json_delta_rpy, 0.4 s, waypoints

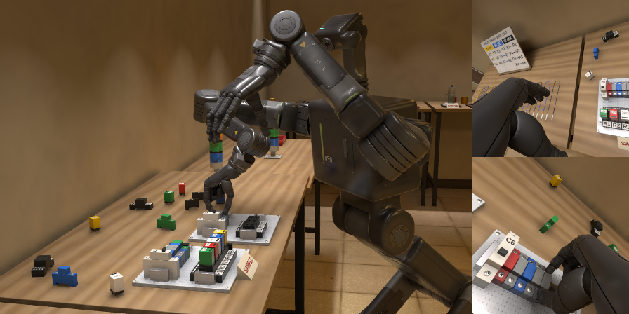R 389 -153 56, 0 0 -100, 79 -61 0, 14, tips 15 26 124, 16 64 125, 7 45 63, -10 43 56, -22 41 51. L 486 232 338, 0 0 -100, -100 0 0, 96, tips 15 12 123, 21 -106 124, 4 -106 125, -13 -107 122, -28 -104 102. Base. Camera 901 1178 502, -39 -90 -20, -92 40 -3

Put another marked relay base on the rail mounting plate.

{"right": {"position": {"x": 10.4, "y": -21.0, "z": 31.4}, "rotation": {"roll": -0.4, "pitch": 0.5, "yaw": 0.0}, "grip": 0.36, "thumb": {"thumb_x": -0.1, "thumb_y": -14.9, "thumb_z": 0.0}, "index": {"index_x": 0.0, "index_y": 17.3, "index_z": 0.0}, "middle": {"middle_x": 0.0, "middle_y": -1.0, "middle_z": 6.0}, "ring": {"ring_x": 0.1, "ring_y": -2.4, "ring_z": 6.3}, "little": {"little_x": 0.0, "little_y": -1.0, "little_z": 4.0}}, "left": {"position": {"x": 0.3, "y": 0.4, "z": -0.4}}, "base": {"forward": -0.1, "left": 0.2, "turn_left": 0.0}}
